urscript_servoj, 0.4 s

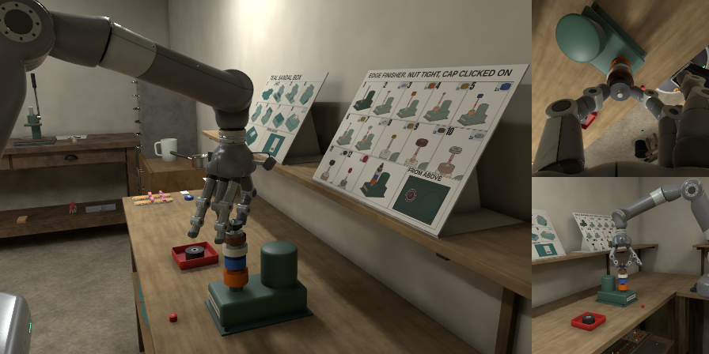R joints -46 23 -36 92 -9 82 130, 580 173 236, 0 0 -100, -83 -56 0, 30, tips 0 -28 176, 30 95 176, 0 25 178, -30 106 172. Torso joints 706. Camera 264 -660 543, 42 88 -23, 90 -43 0
servoj([-0.7988, 0.4040, -0.6222, 1.6045, -0.1617, 1.4365, 2.2671])
rq_move(205)
set_thumb([0.000, -0.028, 0.176])
set_index([0.030, 0.095, 0.176])
set_middle([0.000, 0.025, 0.178])
set_ring([-0.030, 0.106, 0.172])
set_torso([0.706])

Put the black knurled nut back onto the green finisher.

servoj([-0.8371, 0.4187, -0.6747, 1.6029, -0.1464, 1.4467, 2.4985])
rq_move(189)
set_thumb([0.000, -0.033, 0.176])
set_middle([0.000, 0.031, 0.178])
set_ring([-0.030, 0.106, 0.173])
